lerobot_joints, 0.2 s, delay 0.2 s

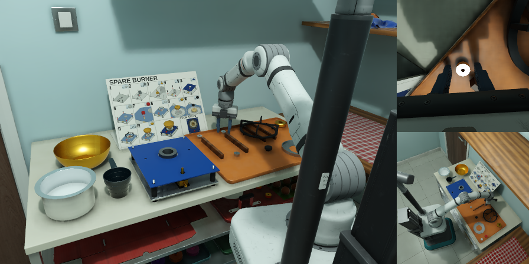R joints -6 54 68 0 58 -148, 733 69 23, -1 0 -100, -44 -90 0, 40. Torso joints 435. Base. Camera -451 436 585, 89 -18 -42, -19 -98 3
{"j1.pos": -5.8, "j2.pos": 53.7, "j3.pos": 68.5, "j4.pos": 0.0, "j5.pos": 58.2, "j6.pos": -148.2, "grip.pos": 36, "t1.pos": 435.0, "forward.pos": 0.0, "left.pos": 0.0, "turn_left.pos": 0.0}

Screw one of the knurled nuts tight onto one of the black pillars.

{"j1.pos": -5.8, "j2.pos": 54.1, "j3.pos": 68.5, "j4.pos": 0.0, "j5.pos": 57.8, "j6.pos": -148.2, "grip.pos": 29, "t1.pos": 435.0, "forward.pos": 0.0, "left.pos": 0.0, "turn_left.pos": 0.0}
